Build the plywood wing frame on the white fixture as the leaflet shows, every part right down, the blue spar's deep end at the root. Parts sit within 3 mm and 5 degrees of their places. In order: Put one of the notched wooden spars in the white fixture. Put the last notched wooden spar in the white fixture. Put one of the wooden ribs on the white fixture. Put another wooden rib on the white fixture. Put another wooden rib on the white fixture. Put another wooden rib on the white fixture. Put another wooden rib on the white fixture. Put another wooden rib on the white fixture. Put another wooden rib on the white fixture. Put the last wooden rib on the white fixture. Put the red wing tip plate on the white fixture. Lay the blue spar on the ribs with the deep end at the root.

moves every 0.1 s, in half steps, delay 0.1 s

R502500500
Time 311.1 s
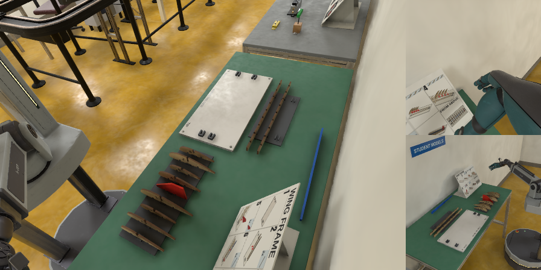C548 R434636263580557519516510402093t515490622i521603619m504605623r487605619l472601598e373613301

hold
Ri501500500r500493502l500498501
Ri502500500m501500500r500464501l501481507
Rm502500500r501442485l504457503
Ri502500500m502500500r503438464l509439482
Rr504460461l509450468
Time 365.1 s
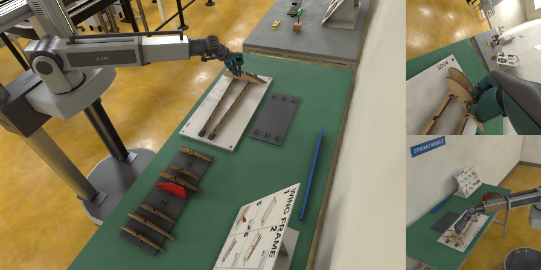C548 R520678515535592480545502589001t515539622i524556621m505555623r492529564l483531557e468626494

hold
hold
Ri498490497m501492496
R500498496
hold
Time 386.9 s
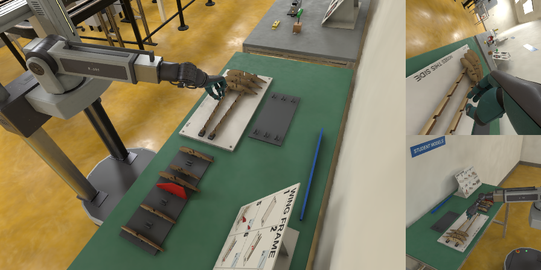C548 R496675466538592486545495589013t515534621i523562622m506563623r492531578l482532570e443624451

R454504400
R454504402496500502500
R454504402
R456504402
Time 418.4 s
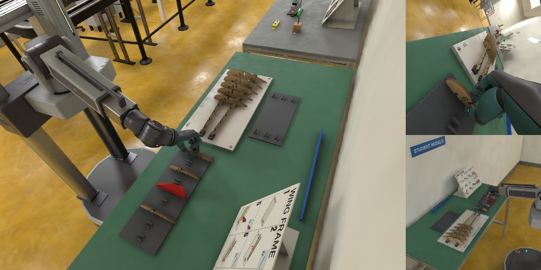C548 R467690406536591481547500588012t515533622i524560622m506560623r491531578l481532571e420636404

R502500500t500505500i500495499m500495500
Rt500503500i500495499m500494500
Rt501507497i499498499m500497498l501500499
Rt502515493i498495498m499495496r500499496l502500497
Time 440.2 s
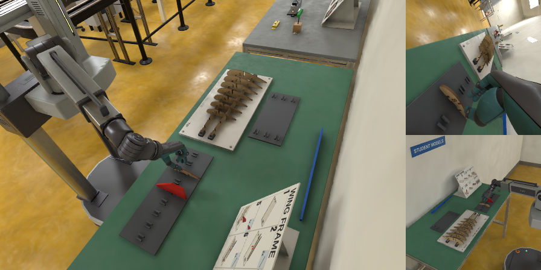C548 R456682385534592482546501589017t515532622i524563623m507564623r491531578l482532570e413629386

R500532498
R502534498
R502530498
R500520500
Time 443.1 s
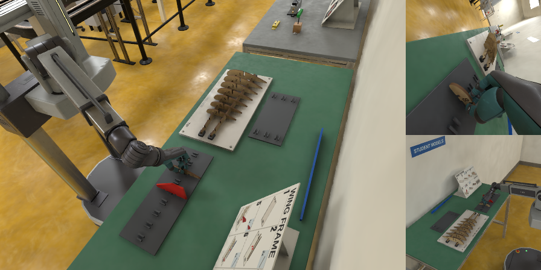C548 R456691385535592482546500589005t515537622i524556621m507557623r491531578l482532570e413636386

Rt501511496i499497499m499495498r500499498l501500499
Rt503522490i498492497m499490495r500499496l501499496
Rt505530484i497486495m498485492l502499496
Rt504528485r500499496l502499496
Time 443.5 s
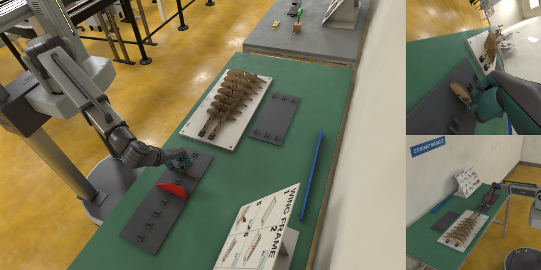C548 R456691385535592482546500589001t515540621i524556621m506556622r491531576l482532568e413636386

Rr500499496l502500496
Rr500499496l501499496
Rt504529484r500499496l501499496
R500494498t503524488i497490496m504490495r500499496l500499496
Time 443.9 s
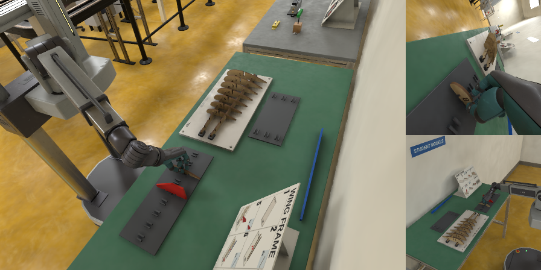C548 R456691385535592482546500589000t515539622i524554621m501554621r492530572l484531563e413636386

R500478498498498500500t502520490i497492497m504491496r500499496
R510470516t501518492i498493497m504492496r500499496l500500497
R526472546500498500500t501516493i499494498m502493497r500499496
R540478570t501514494m501494497r500500496
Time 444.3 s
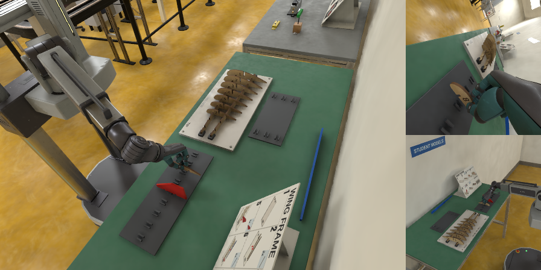C548 R458686388535592481546501589001t514539621i523555621m506555622r492528568l483530559e413633388

R548482586t501513494i499495498m500495498l500501499
R550484592t501513495m499495498r500500497
R552484594502500500500t500512495m499495498r500500497
R550484594t500511496
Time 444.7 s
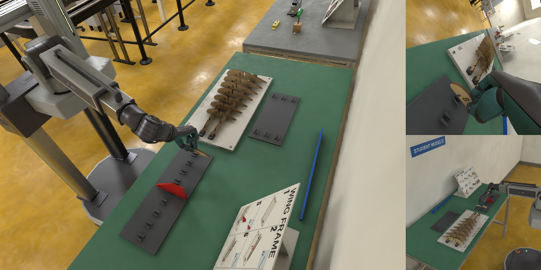C548 R468682407535592481545501589002t514539621i523556621m507556623r492528565l483531557e420629403

R550484594r500501498
R550484592i499495499
R552484592
R552486592502498500500t501511496
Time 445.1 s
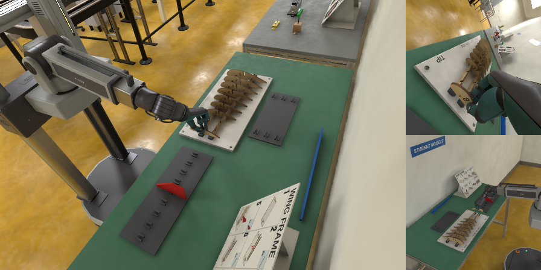C548 R479679427534592481545501589002t514539622i523556621m506556623r492529564l483531556e429626419

R550492592t501510496
R542506576
R528520550
R514520524
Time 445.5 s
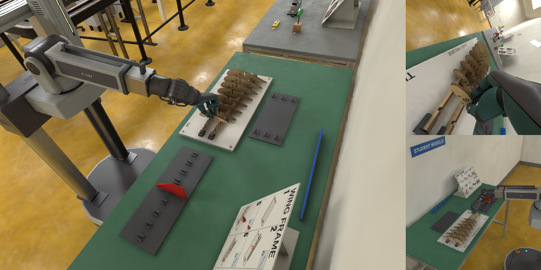C548 R488679445534592482545502589002t514539622i523555621m506556623r492529564l483531557e438625434

R506510508
hold
hold
hold
hold
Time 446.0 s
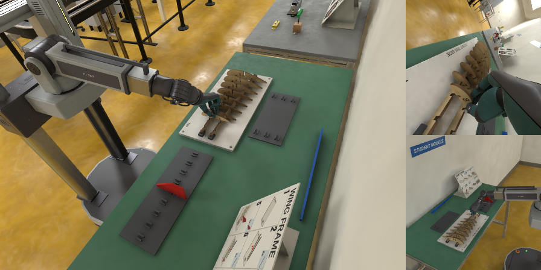C548 R489681447534592482545501589002t514539622i523555621m506556623r492529564l483531557e439628437

hold
R500500496
hold
R500500496
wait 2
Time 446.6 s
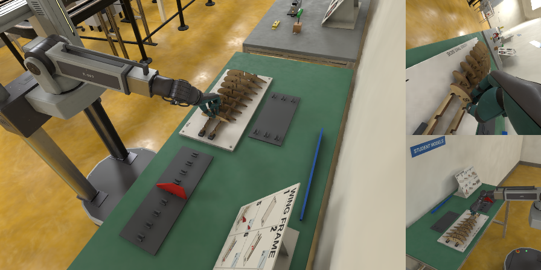C548 R489681447534592482545501589002t514539622i523555621m506556623r492529564l483531557e439628437

R500508498504506496500
R498514498506510492500
R498516498504508494500
R500514498502504496500
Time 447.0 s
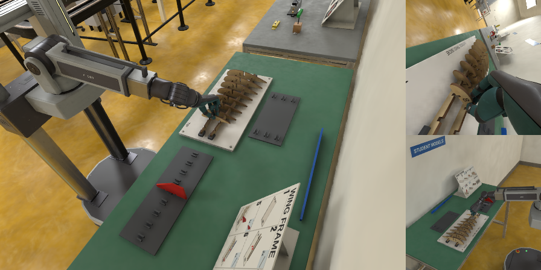C548 R489683447536592483549497587002t514539622i523555621m506556623r492529564l483531557e437630437

R500514498
R500514498
R500514500
R500514500
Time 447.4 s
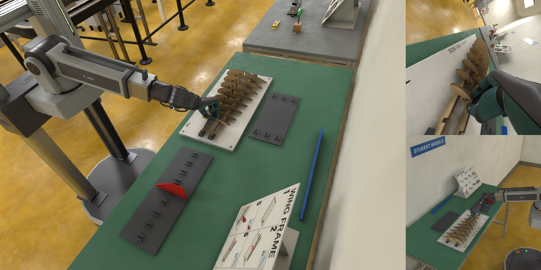C548 R489686447537591483550496587002t514539622i523555621m506556623r492529564l483531557e436633437

R500514498
R500514498
hold
R502502498
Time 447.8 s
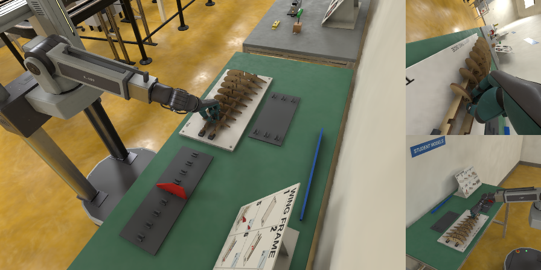C548 R489688447537591483550496587002t514539622i523555621m506556623r492529564l483531557e436635437

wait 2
Rt501508497i500497499m500496498
R500500498t500503499i500499500m500499499r500500499
Rt500499500i500501500m500501500r500500501
Rr499500500
Rt500499500i500501500m500501500r500500499
Rt500499500i500501500m500501500r500500499
Rt500497500i500503501m500503500
R502498498t501494500i500507501m500507500r500500503l500500504
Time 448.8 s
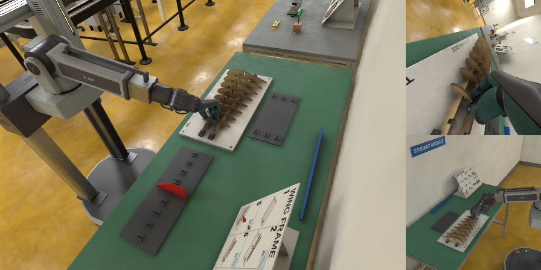C548 R489689447537591483550496587006t514537622i523556622m506558623r492529565l483531557e436635437

R502486498t501491500i500510501m500509500r499501507
R500472498t501493500r499501505l500500509
R496456490l500499507
R490442478t501503500i501498500m500499500r500502508l500501510
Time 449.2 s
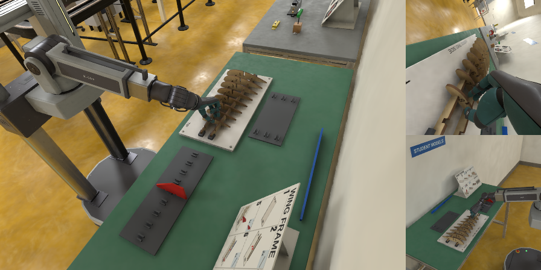C548 R489685447537591483549496587023t515528622i523566623m506567623r492530571l482531563e436633437

R478446448t501505500i501496500m500499500l500502507
R464464418500500502500t501509498i500494499m500497499r500501503l500502503
R456480400500498502500t500501500i500499500m500498500r500500501l500501502
R454488396
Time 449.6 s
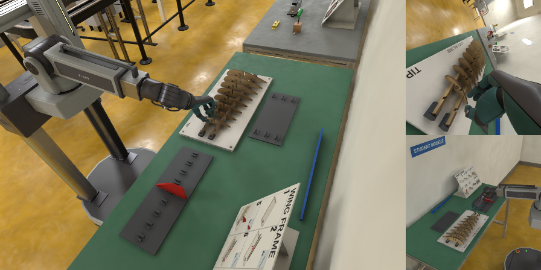C548 R483674434537591483549496587015t516534621i524562623m506565622r492531577l482532569e432624429

R454492394498500502500
R452494394498500504500
R452494394498498504500
R454492396
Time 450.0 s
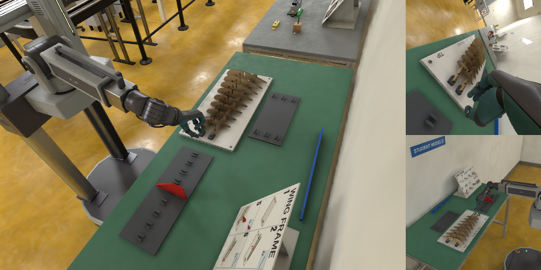C548 R473672412536592483548497587017t515532622i524563623m506564623r492531578l482532570e424622411

R454492394498500502500
R454494394498500504500
R454494392
R454494394498500502500
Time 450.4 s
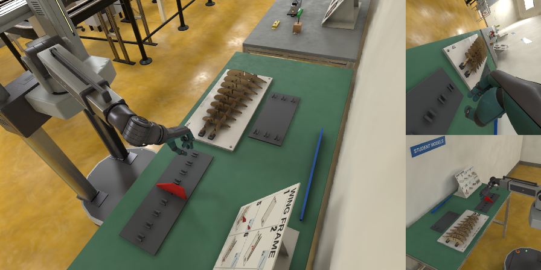C548 R462670390536592483548498588017t515532622i524563623m506564623r492531578l482532570e417620392

R454494396498498502500
R456496400498498504500
R466502418
R476508442
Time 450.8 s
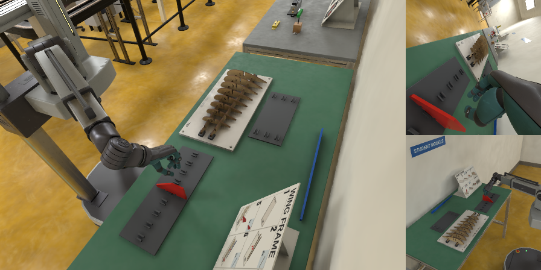C548 R452669368535592483547499588017t515532622i524563623m506564623r492531578l482532570e411619373

R488508468
R496504488
R500502498
hold
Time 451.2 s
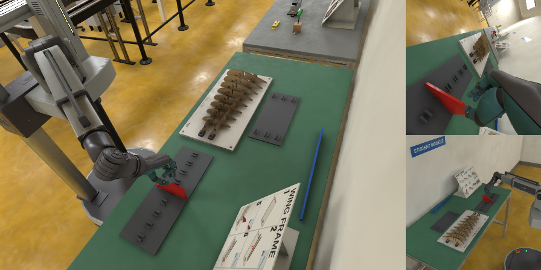C548 R450670362535592483547499588017t515532622i524563623m506564623r492531578l482532570e408620366

hold
hold
R502500500
R502500502
hold
R502500500
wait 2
R502518500498500500500
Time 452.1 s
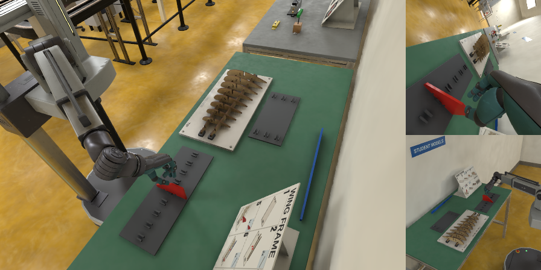C548 R450670363534592482547500588017t515532622i524563623m506564623r492531578l482532570e409620366

R502534500
R502544500
R502546498
R502542498
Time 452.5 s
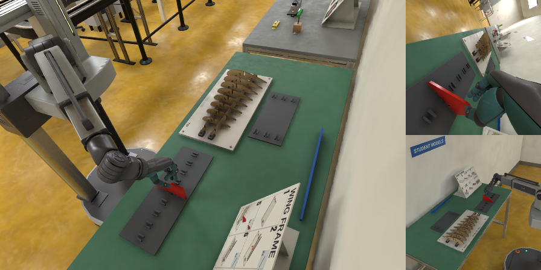C548 R450676363534592481547500588017t515532622i524563623m506564623r492531578l482532570e409624366

R500530500
R500516500
hold
hold
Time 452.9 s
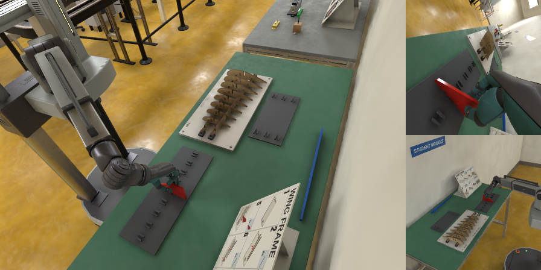C548 R450683363534592481547500588017t515532622i524563623m506564623r492531578l482532570e409630366

Rt500503500i500495499m500497500
Rt500504500i500494499m500495500
Rt500504500
Rt500504500m500495500
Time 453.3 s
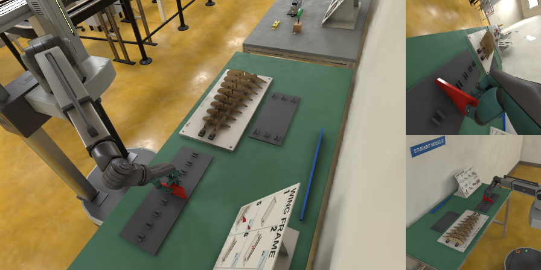C548 R450683363534592481547500588010t515534622i524559622m506561623r492531578l482532570e409630366

Rt500504500i500496499m500495500
Rt500504500i500495499m500495500
Rt500504500m500495500
Rt500504498i499499499m500499499
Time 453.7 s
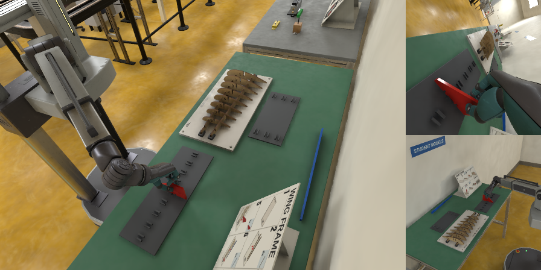C548 R450683363534592481547500588004t515537622i524556621m506556623r492531578l482532570e409630366

Rt501512495i499496499m499496498r500499497l501500498
Rt502519492i498493498m499493496r500499496l502499496
Rt502519491i498491497m499491495r500499496
Rt502519492i498490497m499490495r500499496l502499496
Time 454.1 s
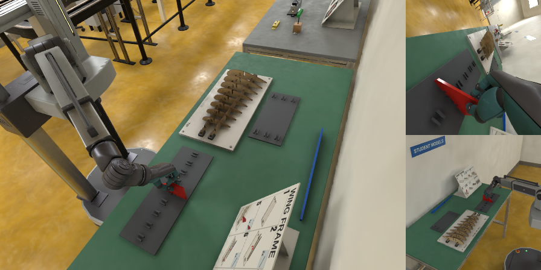C548 R450683363534592481547500588001t515539622i524555621m506556623r492530576l483531568e409630366

Rm499490495r500499496l501499496
Rr500499496l501499496
Rr500499496l501499496
Rr500499496l501500497
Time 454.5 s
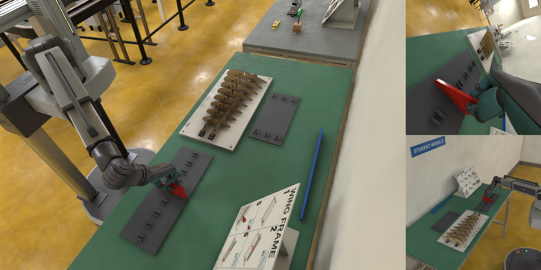C548 R450683363534592481547500588001t515539622i524554621m505555622r492529572l483530563e409630366

hold
R500492500500498500500t503518492i498492497m500491496r500499496l500501498
R500478500498496500500i498493497r500499496
R510472516t502517493m500492497r500500496l500501498
R524476544t502516493m500492496l500501498
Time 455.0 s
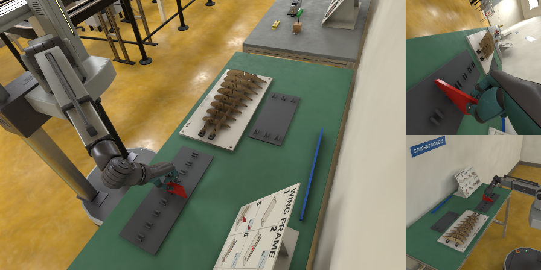C548 R450681363535592481546501589001t515539622i524554621m506555623r492528567l483530559e409628366

R538482568i498493498r500500497
R546486584
R548490588r500501498
R550490592502498500500
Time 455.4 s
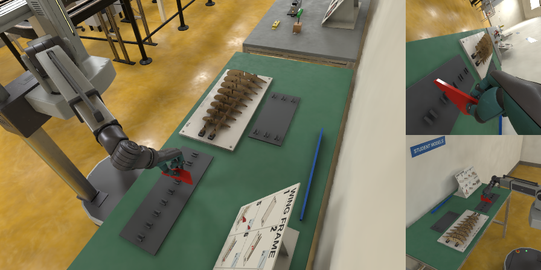C548 R457677376534592481545502589001t515538622i524554621m506555623r492528565l483531557e414625378

R550490592
R550490590m499493497
R550490590
R548490590
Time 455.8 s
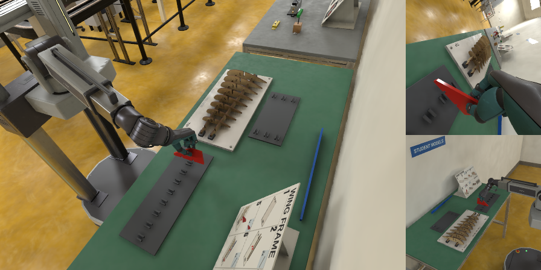C548 R466675393534592482545501589001t515538622i524554621m506555623r492529564l483531556e423623395

R548492590502500500500
R550492592
R550492592
R548494588
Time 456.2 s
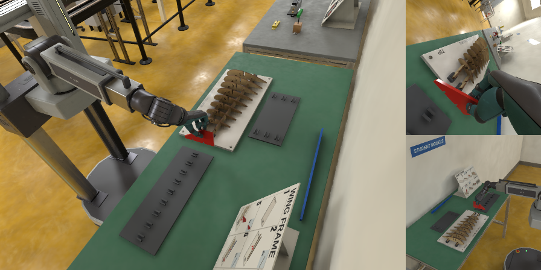C548 R478673416533592482545502589001t515539622i524554621m506555623r492529564l483531556e431621412

R542498574
R530504552
R518506530
R506504512
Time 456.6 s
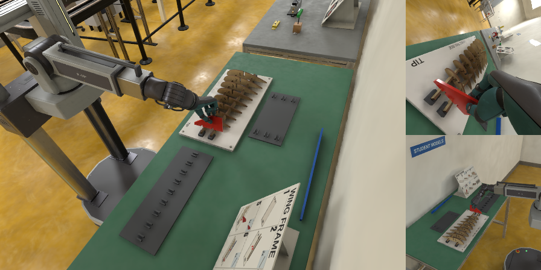C548 R486672431533592482545502589001t515539622i524554621m506555623r492529564l483531556e438621425

hold
hold
hold
hold
hold
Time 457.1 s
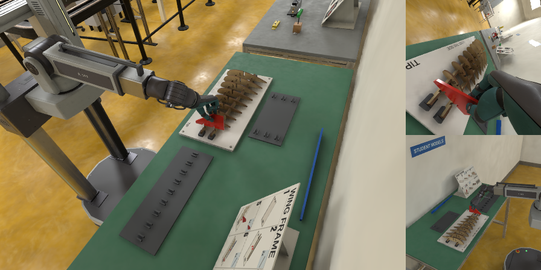C548 R488673434534592482545501590001t515539622i524554621m506555623r492529564l483531556e438621426

R500500496
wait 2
Rt502515494i499494498m500492496
hold
R500500498
R500506498500504498500
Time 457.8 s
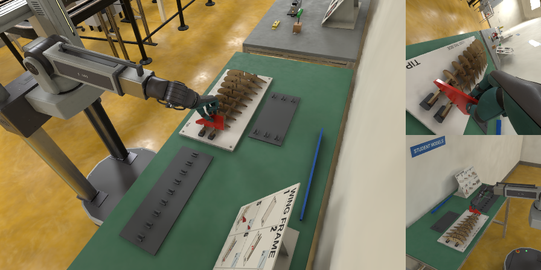C548 R488673433534592482545501590001t515538622i524554621m506555623r492529564l483531556e438621426

R500514498502510496500
R500516500
R500514498500504498500
R502514498
